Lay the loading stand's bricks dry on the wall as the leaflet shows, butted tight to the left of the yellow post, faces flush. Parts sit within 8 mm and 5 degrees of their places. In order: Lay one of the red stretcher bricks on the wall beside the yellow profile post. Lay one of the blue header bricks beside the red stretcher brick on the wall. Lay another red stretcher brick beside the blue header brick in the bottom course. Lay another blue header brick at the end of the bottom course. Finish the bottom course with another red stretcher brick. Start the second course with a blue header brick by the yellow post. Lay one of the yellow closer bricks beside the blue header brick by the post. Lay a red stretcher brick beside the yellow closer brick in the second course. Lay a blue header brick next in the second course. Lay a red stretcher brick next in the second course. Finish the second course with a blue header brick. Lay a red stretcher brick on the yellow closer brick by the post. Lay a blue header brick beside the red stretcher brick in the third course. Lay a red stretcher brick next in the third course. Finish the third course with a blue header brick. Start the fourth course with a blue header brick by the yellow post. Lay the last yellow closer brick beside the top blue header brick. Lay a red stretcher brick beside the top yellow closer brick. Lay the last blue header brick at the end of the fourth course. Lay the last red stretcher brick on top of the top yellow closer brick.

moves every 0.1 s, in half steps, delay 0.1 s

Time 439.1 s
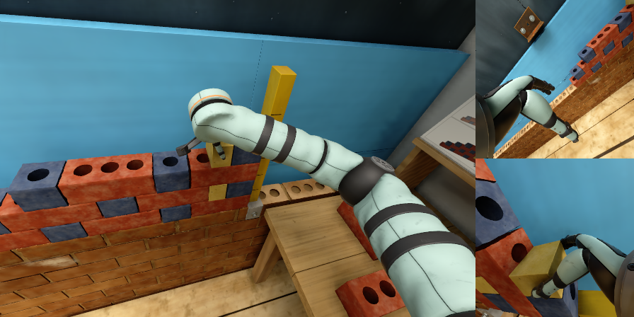C542 R499587364530592524467486593081t514490603i518597598m504594603e566562314 L380529221500600500535500406081t513510603i518411604m503410605e399526140 E478523

R502486498t500503500m501500500
R502476494t501500499i500498501m501502499
R501458482t501497498i500501499m501503498
R500442464t499491497i500505498m500506497
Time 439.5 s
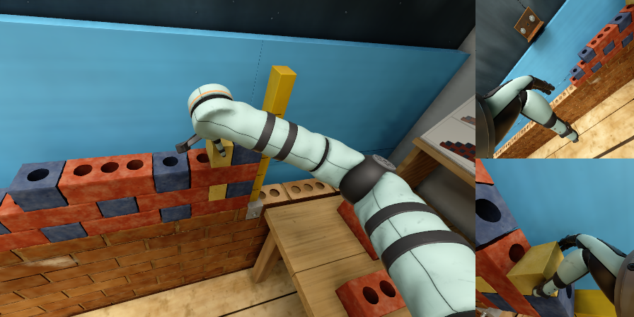C542 R500584363530592524467486593081t514493603i518595599m504594603e566561314 L380529221500600500535500406081t513510603i518411604m503410605e399526140 E478523

R503436442t498490496
R508438421t498491497i500503499
R515442411498500502500t499494498i500500501m499501499
R525446412496498506500t500497498
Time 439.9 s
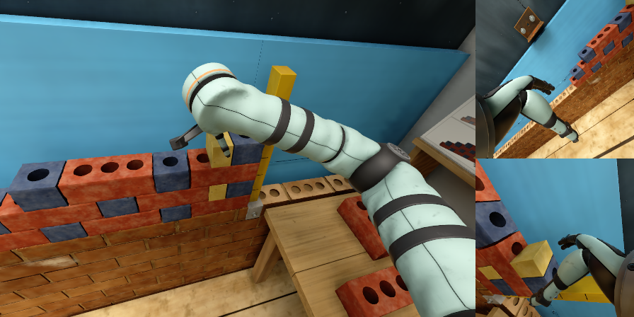C542 R501571349530592525467485593081t512482599i518600597m504599600e567555315 L380529221500600500535500406081t513510603i518411604m503410605e399526140 E478523

R544450425495494510500t501498499
R563456440493490512500
R586464459491486515500
R603472474489484519500
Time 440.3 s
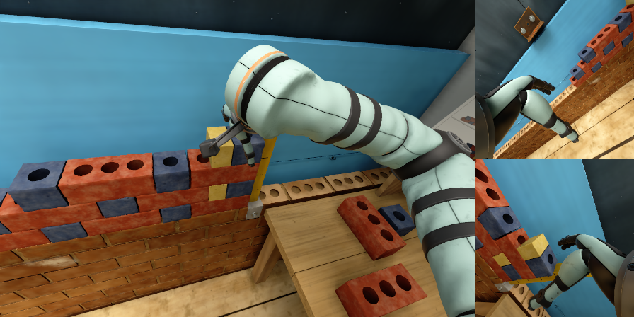C542 R512561335520595523462486591081t513480598i518599599m503599599e580545312 L380529221500600500535500406081t513510603i518411604m503410605e399526140 E478523

R611486480489482521500e628526419
R611498480491480521500e627528397
R601508477491480519500e605544396
R593516473491482517500e571576410
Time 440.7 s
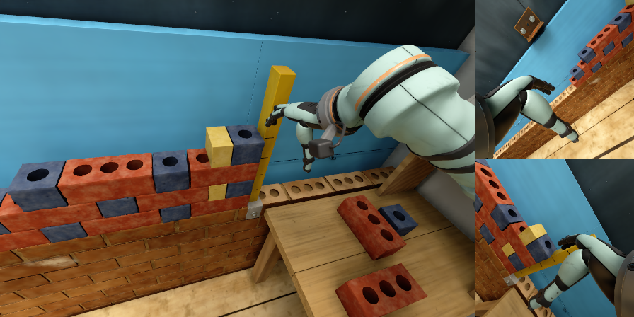C542 R534560331502598518451486586081t513480598i518599599m503599599e609550296 L380529221500600500535500406081t513510603i518411604m503410605e398526140 E478523

R590528469489486517500e546608419
R594538463487490517500e526620421
R596546459489494515500
R592550457489498515500
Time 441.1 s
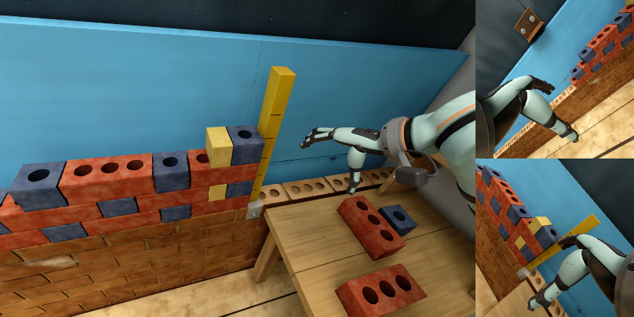C542 R554567324487599509444485581081t513480598i518599599m503599599e621572277 L380529222500600500535500406081t513510603i518411604m503410605e398526140 E478523

R586554455489502515500
R584556457489506513500e491572410
R582558457489510511500e483564413
R582562457490516509500e477558411
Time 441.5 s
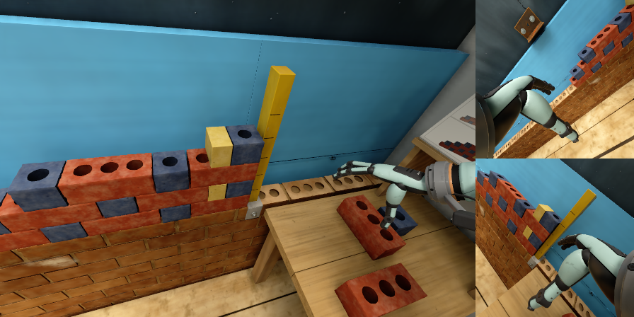C542 R573579316476597502447485584081t513480598i518599599m503599599e622593257 L380529222500600500535500406081t513510603i518411604m503410605e398526140 E478523

R580566458492518508500e469552414
R578566458492520508500e462548420
R576568460494520506500
R574572460494520506500
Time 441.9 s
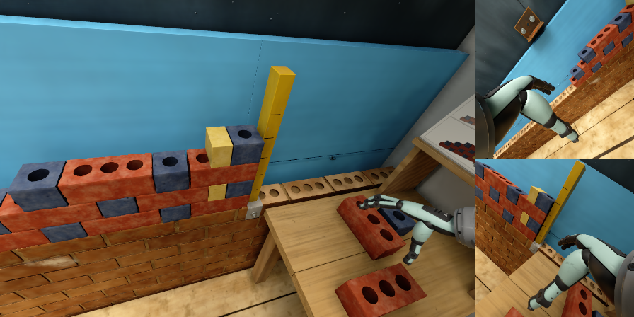C542 R590594308468595501460486591081t513480598i518599599m503599599e615605237 L380529222500600500535500407081t513510603i518411604m503410605e398526140 E478523

R572576462494520506500e449538451
R568578464496516506500e446536467
R562582469496512506500e451530479
R557586471496508506500e455524488
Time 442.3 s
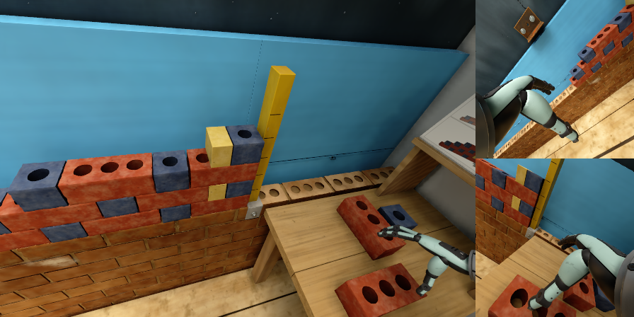C542 R607613301462593503474487596081t513480598i518599599m503599599e602615225 L380529222500600500535500407081t513510603i518411604m503410605e398526140 E478523

R545582476e462522498
R529572482498502500500e466520506
R516554491e472516510
R506534496e480510509
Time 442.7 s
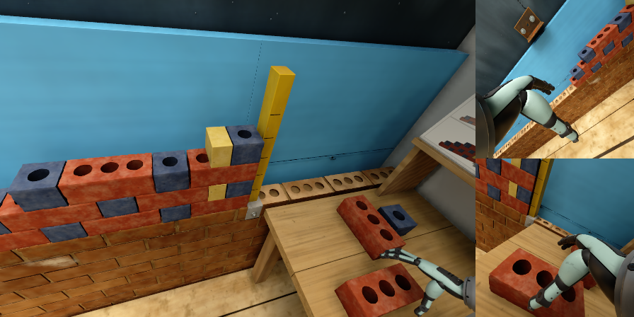C542 R614628298460592502476487596081t513480598i518599599m503599599e596619224 L380529222500600500535500407081t513510603i518411604m503410605e398526140 E478523

R502516498
R502504498
hold
hold
R500506500
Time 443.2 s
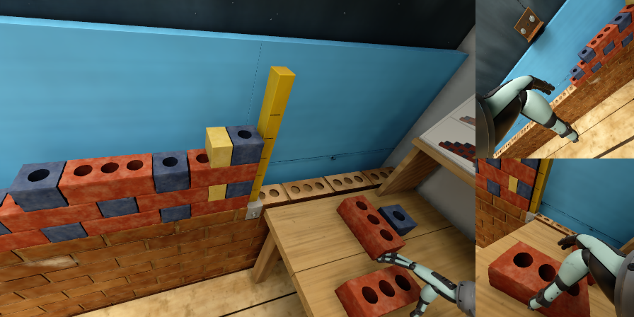C542 R614632298461592502476488596081t513480598i518599599m503599599e593620225 L380529222500600500535500407081t513510603i518411604m503410605e398526140 E478523

R500516500
R500530498
R500542498
R500544500e471514518
